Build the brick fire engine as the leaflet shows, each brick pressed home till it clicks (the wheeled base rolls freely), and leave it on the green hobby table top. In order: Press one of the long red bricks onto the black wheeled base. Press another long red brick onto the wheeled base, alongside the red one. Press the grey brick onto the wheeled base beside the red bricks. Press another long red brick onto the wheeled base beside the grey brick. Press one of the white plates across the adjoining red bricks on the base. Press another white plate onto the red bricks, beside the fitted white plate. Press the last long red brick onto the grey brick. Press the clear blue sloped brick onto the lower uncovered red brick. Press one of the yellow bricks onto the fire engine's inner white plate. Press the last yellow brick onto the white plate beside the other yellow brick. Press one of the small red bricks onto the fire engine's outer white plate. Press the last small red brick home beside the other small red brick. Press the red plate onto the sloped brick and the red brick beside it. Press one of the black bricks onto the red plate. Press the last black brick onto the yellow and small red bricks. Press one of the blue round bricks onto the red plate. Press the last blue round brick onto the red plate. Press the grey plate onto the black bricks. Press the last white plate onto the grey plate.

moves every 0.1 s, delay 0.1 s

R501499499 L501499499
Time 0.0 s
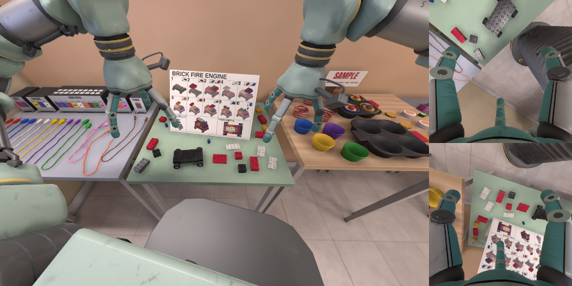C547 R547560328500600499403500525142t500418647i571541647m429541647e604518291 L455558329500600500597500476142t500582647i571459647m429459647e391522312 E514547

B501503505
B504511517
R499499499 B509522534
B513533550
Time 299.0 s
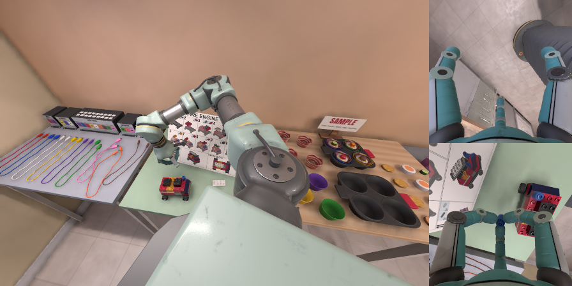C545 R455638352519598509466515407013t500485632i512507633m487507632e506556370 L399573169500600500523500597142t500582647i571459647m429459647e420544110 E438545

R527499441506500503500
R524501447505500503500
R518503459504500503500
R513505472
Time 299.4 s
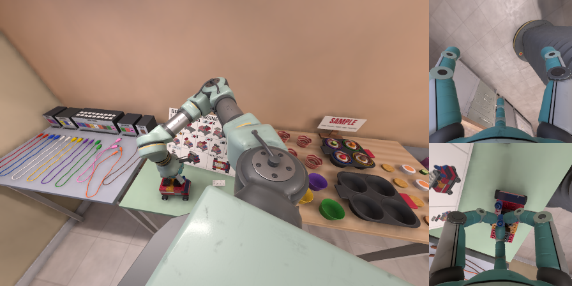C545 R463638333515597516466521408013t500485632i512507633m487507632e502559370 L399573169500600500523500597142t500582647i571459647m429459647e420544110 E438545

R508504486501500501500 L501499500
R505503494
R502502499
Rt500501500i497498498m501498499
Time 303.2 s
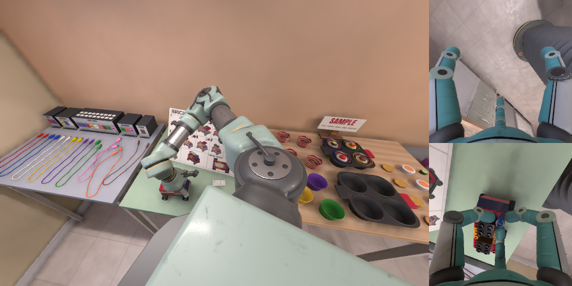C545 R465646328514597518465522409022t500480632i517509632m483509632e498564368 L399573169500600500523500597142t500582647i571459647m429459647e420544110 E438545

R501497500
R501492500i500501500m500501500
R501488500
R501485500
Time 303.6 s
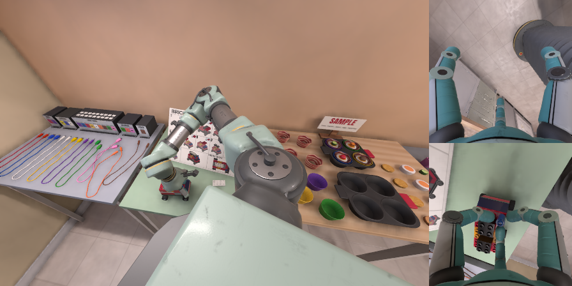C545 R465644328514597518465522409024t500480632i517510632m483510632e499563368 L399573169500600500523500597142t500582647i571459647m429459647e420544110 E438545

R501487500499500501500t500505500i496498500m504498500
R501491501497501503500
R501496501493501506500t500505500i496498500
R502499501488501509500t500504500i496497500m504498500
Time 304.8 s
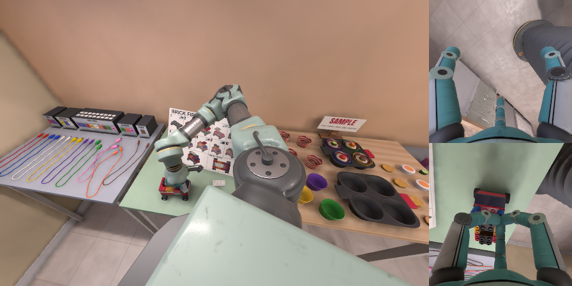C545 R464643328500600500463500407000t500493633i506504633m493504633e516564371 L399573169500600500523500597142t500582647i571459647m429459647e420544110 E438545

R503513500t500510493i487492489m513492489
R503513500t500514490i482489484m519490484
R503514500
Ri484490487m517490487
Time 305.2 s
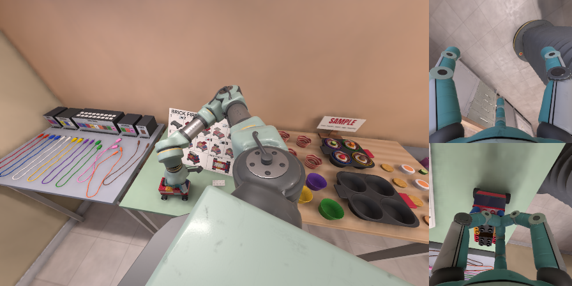C545 R464644328499600501463500407000t500494630i505504630m494503630e515565372 L398573170500600500523500597142t500582647i571459647m429459647e419544111 E438545

hold
hold
hold
R504507500
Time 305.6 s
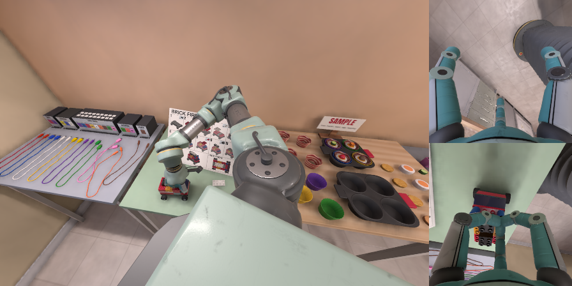C545 R464644328499600501463500407000t500494630i505504630m494503630e515565372 L398573170500600500523500597142t500582647i571459647m429459647e419544111 E438545

R504503500
R504501500
R503499500t500512492m517491487
R502494500t500508495i488493491m513493491
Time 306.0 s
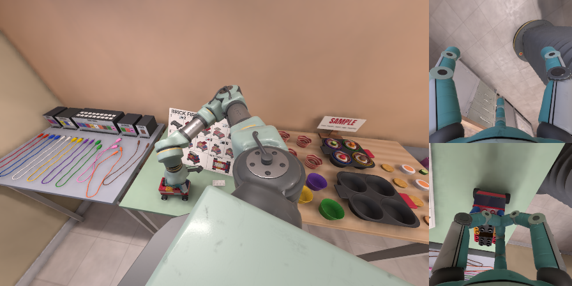C545 R464643328500600500463500407000t500494631i505504631m494503631e516564371 L399573169500600500523500597142t500582647i571459647m429459647e420544110 E438545

R503488501t500500498i498498497m503499497e501492501
R507483503t500487501i511506501m489507501e507488502
R515482506500501500500t500483500i518510501m482511501e518486503
R529483513t500481502i518511502m482511502
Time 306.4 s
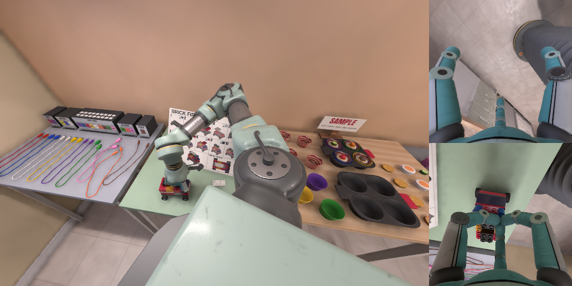C545 R466639329500600500462500407017t500483632i513508632m486508632e518561372 L399573169500600500523500597142t500582647i571459647m429459647e420544110 E438545

R543486520500502500500t500487501i512507501m489507501
R558490527500502500500m495503500
R568495530501502500500t500498500
R573498530501502500500
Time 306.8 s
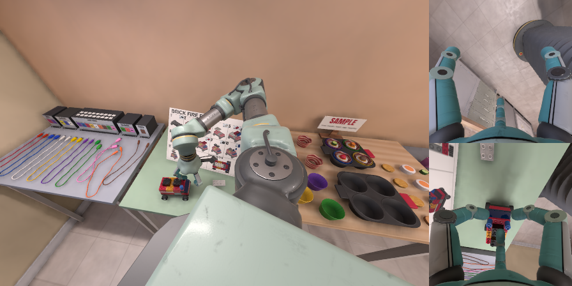C545 R483635336500600500460500408043t500470633i525515633m475515633e542557370 L399573169500600500523500597142t500582647i571459647m429459647e420544110 E438545

R575499528501503500500
R576499525
R577499523501503500500
R577499521e577483443
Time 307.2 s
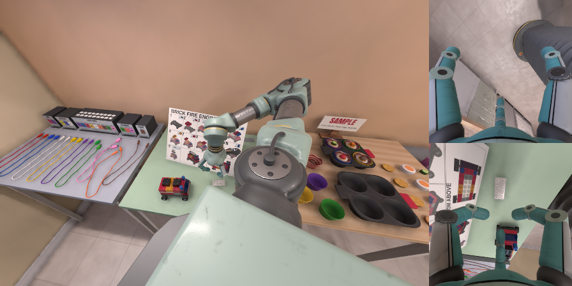C545 R508635345499600501458500409043t500470633i525515633m475515633e573552357 L398572169500600500523500597142t500582647i571459647m429459647e419544110 E438545

R577499521501503499500e570483439
R577499522e559484438
R576499524501503499500
R574499529
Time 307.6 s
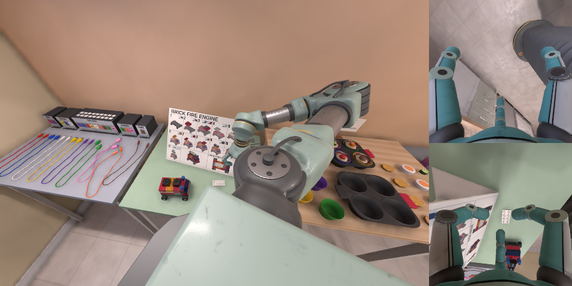C545 R533635353500600501455501411043t500470633i525515633m475515633e595547336 L398573169500600500523500597142t500582647i571459647m429459647e419544110 E438545

R571499534501502500500
R564499543501502500500
R556500550501503500500e505496490
R542502558e495504509
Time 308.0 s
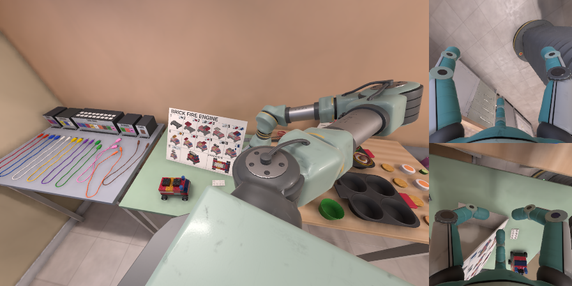C545 R555635367500600502453501412043t500471633i525515633m475515633e601542326 L398573170500600500523500597142t500582647i571459647m429459647e419544110 E438545

R528506563501502500500e488511522
R510513569501502500500e475517541
R497521573501503499500e466524550
R484530575
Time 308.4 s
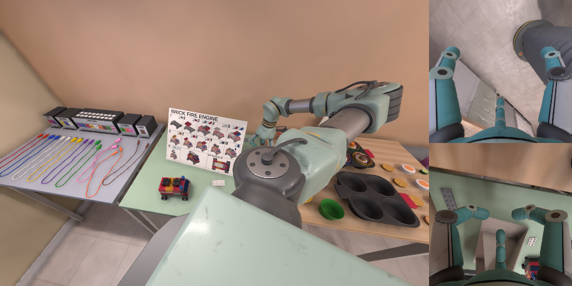C545 R561640389499600502450501413043t500471633i525515633m475515633e594547336 L398573170500600500523500597142t500582647i571459647m429459647e419544110 E438545

R477536573501502499500
R474537567501502500500
R475536560501502500500
R479531553501502499500
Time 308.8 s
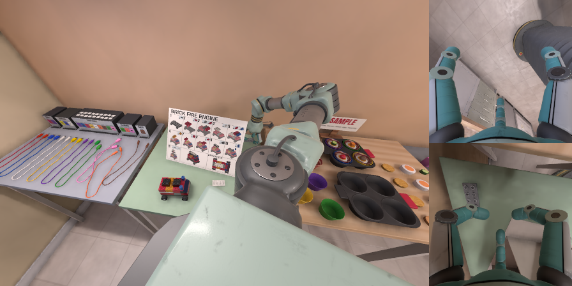C545 R553652412499600501448501415043t500471633i525515633m475515633e574555355 L398573169500600500523500597142t500582647i571459647m429459647e419544110 E438545

R482527546502502499500
R486521536
R491515522e458519515
R496509510
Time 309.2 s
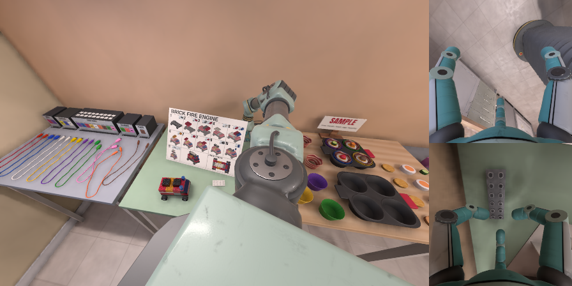C545 R548661425501600503447503415043t500470633i525515633m475515633e552560367 L399573169500600500523500597142t500582647i571459647m429459647e420544109 E438545

R499504502
hold
R500499499
hold
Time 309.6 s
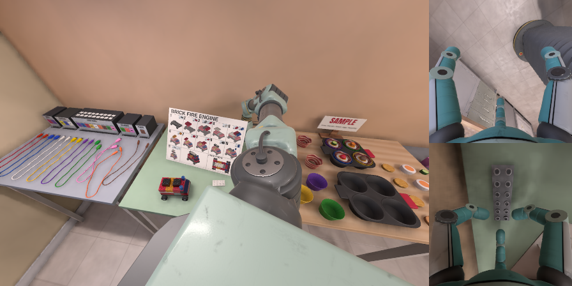C545 R548662426500600503447503415043t500471633i525515633m475515633e550563367 L399572169500600500523500597142t500582647i571459647m429459647e419544110 E438545

hold
hold
hold
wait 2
R500497498
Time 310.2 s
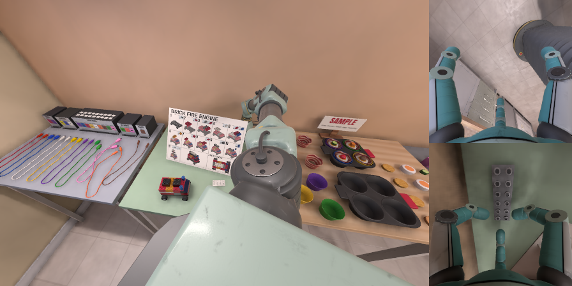C545 R548662426500600503447503415043t500471633i525515633m475515633e550563367 L398573169500600500523500597142t500582647i571459647m429459647e419544110 E438545

hold
R500497498
hold
hold
hold
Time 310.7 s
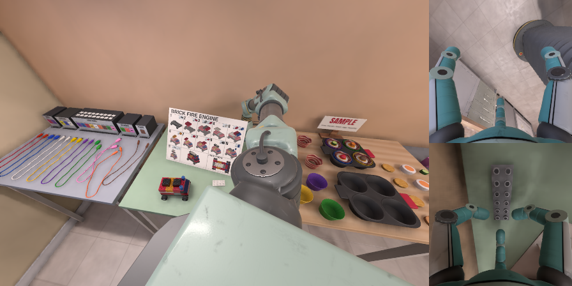C545 R548662426500600503447503415043t500471633i525515633m475515633e551562367 L398573169500600500523500597142t500582647i571459647m429459647e419544110 E438545

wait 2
R501500498
R502503498
R502508497
R502512498
R501512498
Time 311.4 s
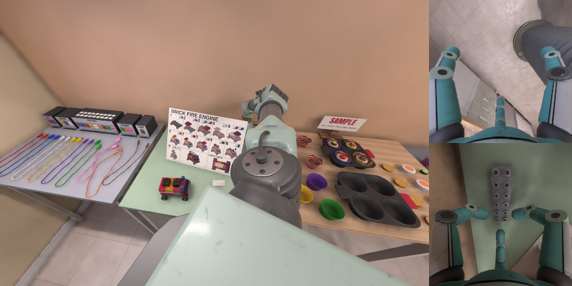C545 R548664426500600503447503415043t500471633i525515633m475515633e549564367 L398573169500600500523500597142t500582647i571459647m429459647e419544110 E438545

R501509499t500506500i496498500m504498500
Rt500507500i496497500
Ri496497500m504497500
Rt500499500i500499500m504497500
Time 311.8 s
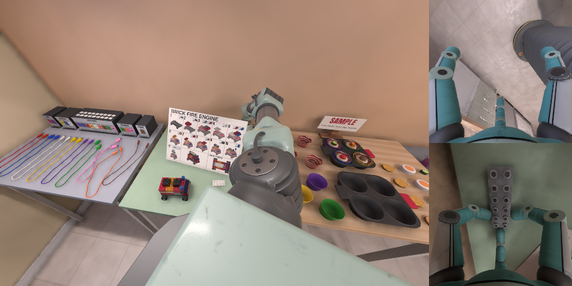C545 R548667426500600503447503416036t500475633i523514633m478513633e548566367 L398573169500600500523500597142t500582647i571459647m429459647e419544110 E438545

Rm504497500
Rt500501498i496498498m502499499
R501498498i496498498m501500498
R502493492t500503498i495498498m502500498
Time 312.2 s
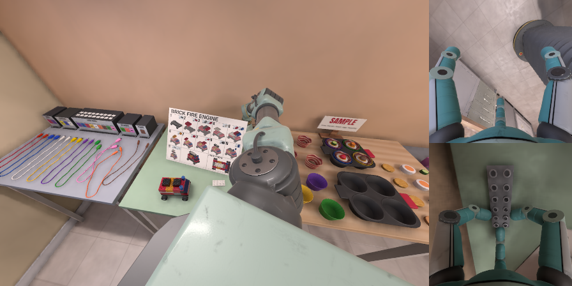C545 R548667426500600503447503415033t500474633i522513633m481511632e548566367 L398573169500600500523500597142t500582647i571459647m429459647e419544110 E438545

R504486485t500503499i496497498
R505475472m501499500
R506467462e561467475 Le499500502
R510459450i497496498e571465465 Le499501501
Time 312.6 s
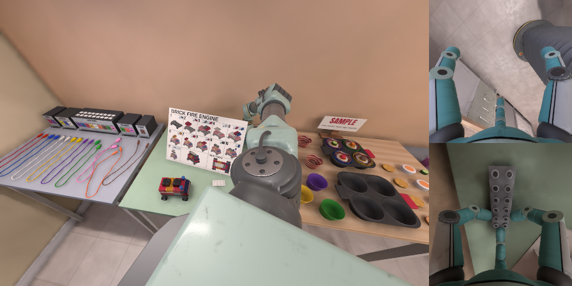C545 R550662420501600503446503416033t500475633i522514633m481511632e561557363 L399573169500600500523500597142t500582647i571459647m429459647e420544109 E438545

R516452441
R522449433
R525449428
R524455425
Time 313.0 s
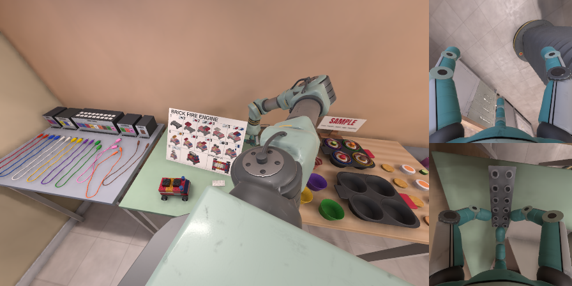C545 R555648401501600504446504416033t500475633i522514633m481511632e584545347 L398573169500600500523500597142t500582647i571459647m429459647e419545110 E438545

R518467425e541465446
R507480428499499500500e529474456
R493491434e519483468
R477497441e509491484 Le502497499
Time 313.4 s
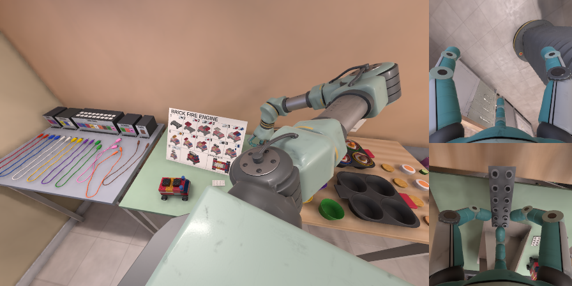C545 R560637377501600504447504415033t500475633i522513633m481511632e596534331 L398573170500600500523500597142t500582647i571459647m429459647e418545111 E438545

R460499447e501500499
R446500454
R435500461
R429499468
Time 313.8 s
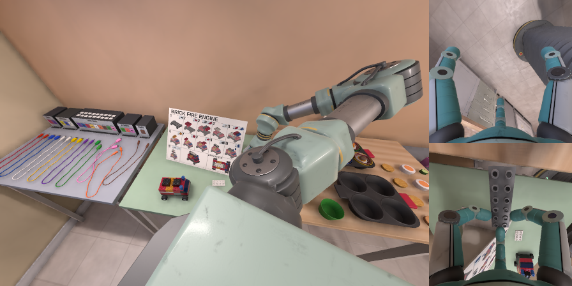C545 R546637359501600504447504415033t500475633i522513633m481511632e594535334 L398573170500600500523500597142t500582647i571459647m429459647e419544110 E438545

R426499473
R424499477i497495498m501500500
R424499480
R423499482
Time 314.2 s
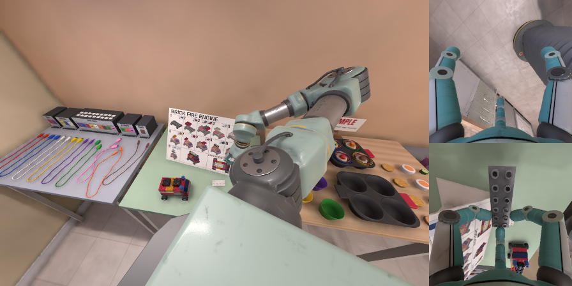C545 R522637350501600504447504415033t500475633i522513633m481511632e580545351 L398573170500600500523500597142t500582647i571459647m429459647e419544110 E438545

R423499483500499501500
R423499483
R423499484
R423499483
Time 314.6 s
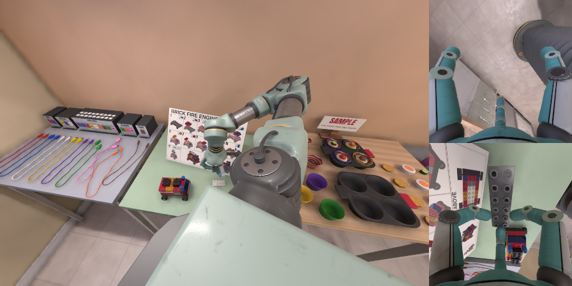C545 R496637345501600504448504415032t500474633i522513633m482511632e554557366 L398573169500600500523500597142t500582647i571459647m429459647e419544110 E438545

R423499483e411521520
R423499483e411514513
R423498484e413509506
R426499485e419509499
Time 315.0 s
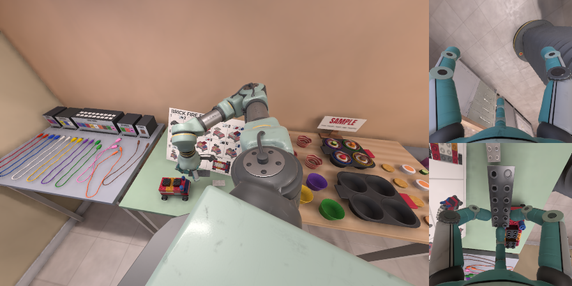C545 R469637339501600504448503415032t500474633i522513633m482511632e525563371 L399573169500600500523500597142t500582647i571459647m429459647e420544110 E438545

R432500486
R444503488
R460506491
R476509495
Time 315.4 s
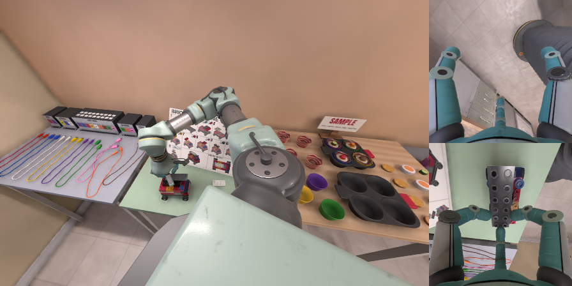C545 R447638335501600504448504415032t500474633i522513633m482511632e504566369 L399573169500600500523500597142t500582647i571459647m429459647e420544110 E438545

R489508498
R497506500
hold
hold
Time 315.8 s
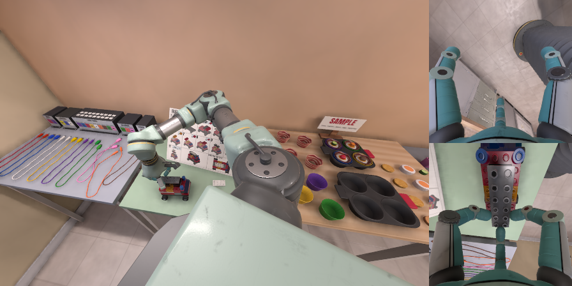C545 R442640334501600504448504415032t500474633i522513633m482511632e501568368 L399573169500600500523500597142t500582647i571459647m429459647e420544110 E438545

R501500500
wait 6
R502499501
hold
hold
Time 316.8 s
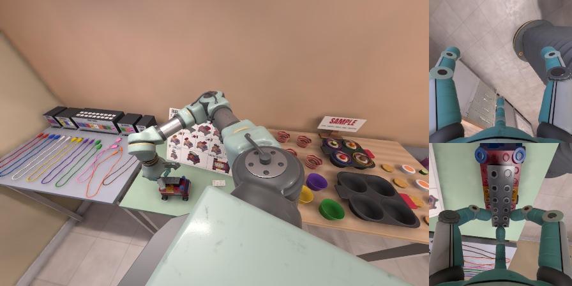C545 R443641334500600504448504415032t500474633i522513633m482511632e501568368 L399573169500600500523500597142t500582647i571459647m429459647e420544110 E438545

R501499500
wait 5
R502499500499499502500
R503500500499499504500
hold
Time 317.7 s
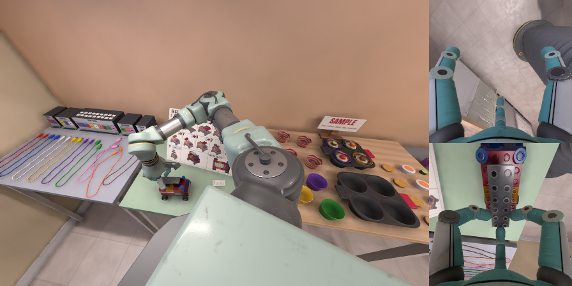C545 R443641334500600503448503414032t500474633i522513633m482511632e502568369 L399573169500600500523500597142t500582647i571459647m429459647e420544110 E438545

hold
R501500501
R501501500
R501502500
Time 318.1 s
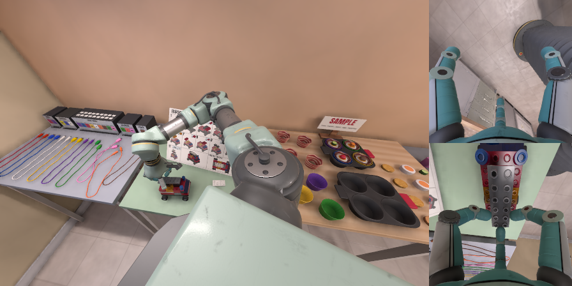C545 R443641334497600503449501414032t500474633i522513633m482511632e503569369 L399573169500600500523500597142t500582647i571459647m429459647e420544110 E438545

R501502500
R501502500
hold
hold
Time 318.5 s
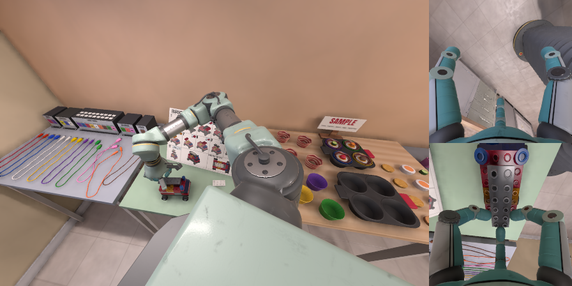C545 R443642334497600503449501414032t500474633i522513633m482511632e503569369 L399573169500600500523500597142t500582647i571459647m429459647e420544110 E438545

hold
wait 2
Rt500502499i499498499m499500500
Rt500501500i499500500m500500501
R501499500t500498500i501501500m499501500
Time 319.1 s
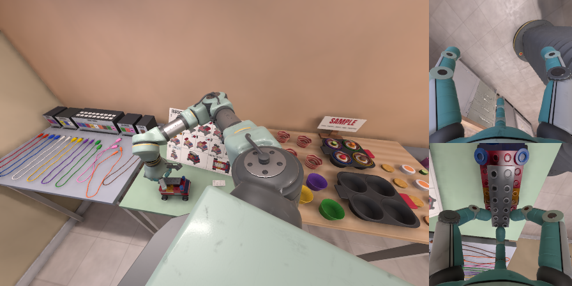C545 R443642334497600503449501414033t500474633i522513633m481511632e503569369 L399573169500600500523500597142t500582647i571459647m429459647e420544110 E438545

Rt500497500i503502500m497502500
Rt500497500
Ri501500500m496502500
hold
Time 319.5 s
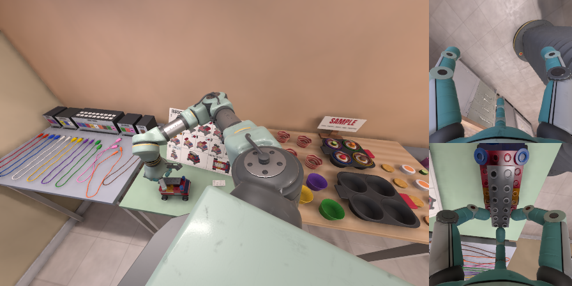C545 R443642334497600503449501414038t500472633i524515633m479512632e503569369 L399573169500600500523500597142t500582647i571459647m429459647e420544110 E438545

hold
R501497500t500501500
R501495500
R501492500
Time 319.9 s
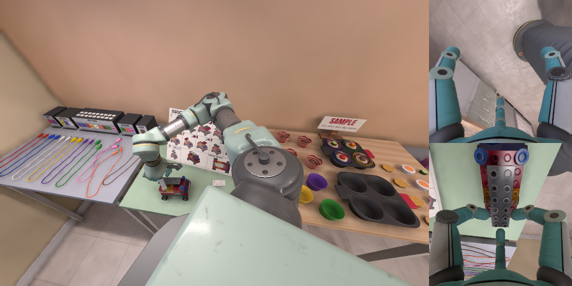C545 R443642334497600503449501414039t500472633i524514633m477513632e503569369 L399573169500600500523500597142t500582647i571459647m429459647e420544110 E438545

R501491500
R502492500t500509500i493496500m507496501
R503495500t500512500i489494500m510494501
R506497500t500511500i489494500m510494500
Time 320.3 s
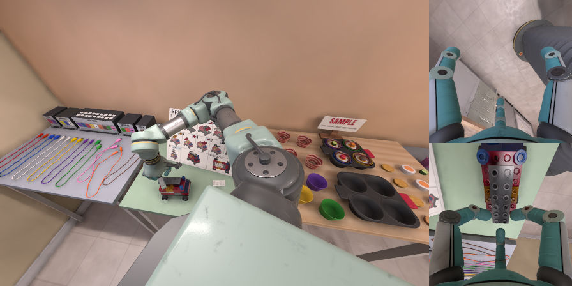C545 R443640334497600503449501414026t500480633i519511633m481511633e504568369 L399573169500600500523500597142t500582647i571459647m429459647e420544110 E438545

R509499500499500499500t500508499i495497499m505497499
R512499499t500501499i495497499m505497499
R514499499t500502500
R514499499499500499500t500500499i497498498m503498498
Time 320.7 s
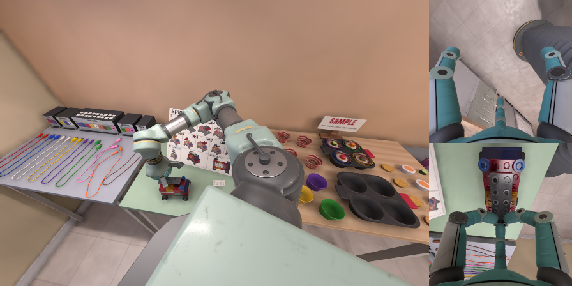C545 R446640334498600502449501414011t500486632i511507632m489506633e506568369 L399573169500600500523500597142t500582647i571459647m429459647e420544110 E438545

R514499500498500498500t500505497i493496495m507496495
R512499500t500501499i499499499m502499499
R509499500t500503499i496498498m504498498
R506500500t500499501i501501502m499501502
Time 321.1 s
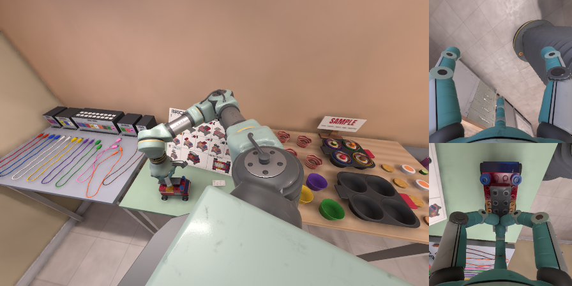C545 R450640334500600500449500414003t500489631i508505630m493504630e509567370 L399573169500600500523500597142t500582647i571459647m429459647e420544110 E438545

R503502500t500499502i503501503m497502503
R502505500t500499502
R501509500
R501512500
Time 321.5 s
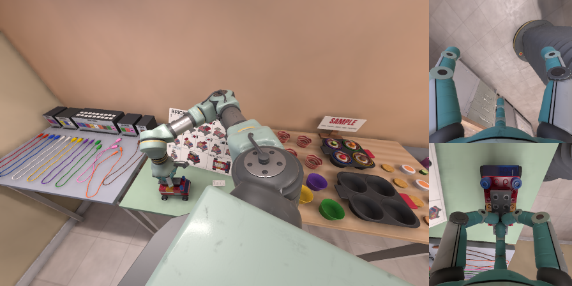C545 R450641334500600500449500414007t500488632i510505632m490506632e510568370 L399573169500600500523500597142t500582647i571459647m429459647e420544110 E438545

R502516500i501501501
R502519500
R502518500
R503517500t500497503
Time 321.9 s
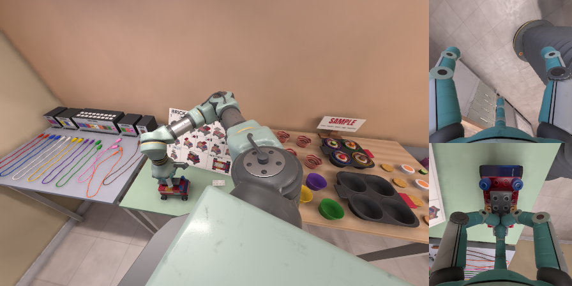C545 R449642335498600501449500414004t500490629i508505629m491505630e509569371 L398573170500600500523500597142t500582647i571459647m429459647e419544111 E438545

Rt500499502i500500502m501499501
Rt500502501i497498500m504498499
R505516500t500504500i494496498m507496497
Rt500504500i494497498m507496497
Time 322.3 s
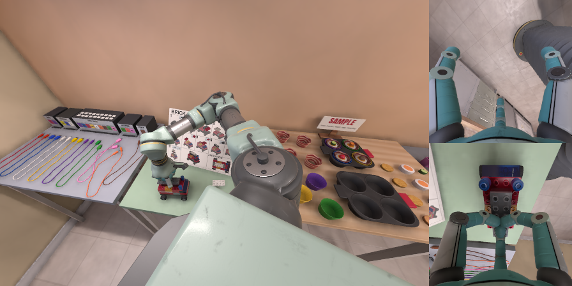C545 R449643335498600501449500414000t500492627i506503627m493504628e509570371 L398573170500600500523500597142t500582647i571459647m429459647e419544111 E438545

Ri495497499m506497498
Rt500502501
R505511499i496498500m505497499
R505505499
R505501500
